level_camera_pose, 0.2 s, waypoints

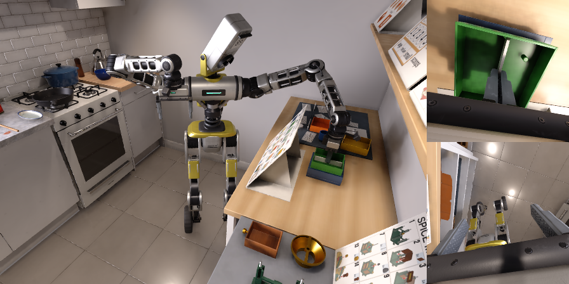R -152 448 913, 0 100 0, -100 0 -7, 110. L 534 675 926, 0 100 0, -47 0 -88, 3. Base. Camera 1632, 0 53 85, 100 0 0
R462612478500600500400500493110 L634669481500600500453500412003 B500500500

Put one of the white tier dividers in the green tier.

L634669481500600500453500412000
